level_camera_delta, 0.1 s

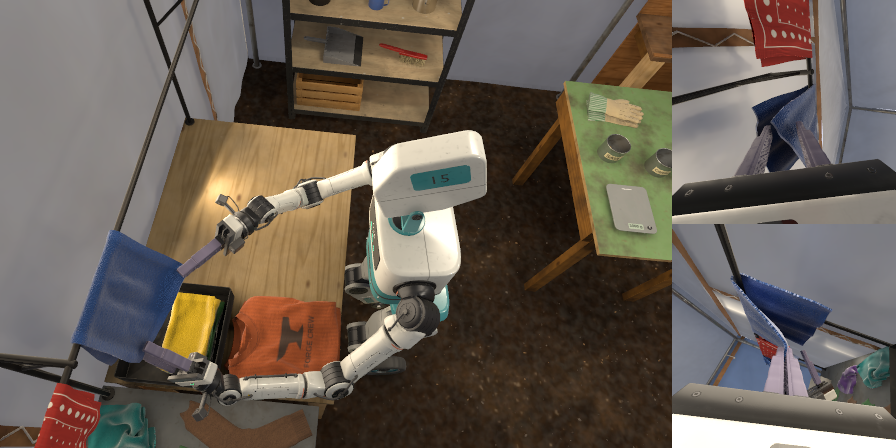R -309 1031 388, -64 -14 -75, -24 97 2, 3. L -383 1071 211, -67 -70 25, 72 -70 -4, 46. Base. Camera 2304, 5 89 45, 100 -6 0

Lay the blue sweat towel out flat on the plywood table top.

R500500500500500500497 L503496501500500500495 B500500500
